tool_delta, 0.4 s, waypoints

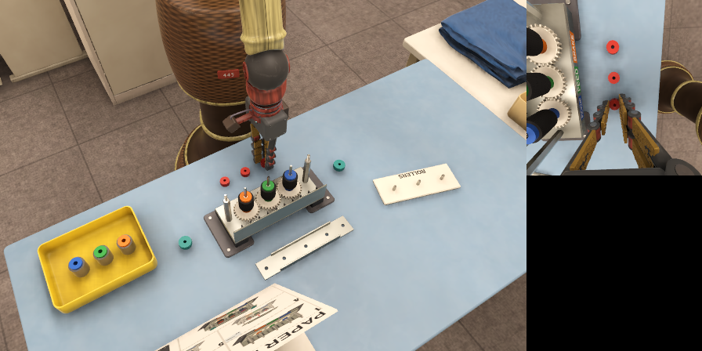R 3 793 594, 0 100 0, -51 0 86, 19. Base. Camera 817, 0 82 57, 100 0 0

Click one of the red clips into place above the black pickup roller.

R500500496500500500492 B500500500
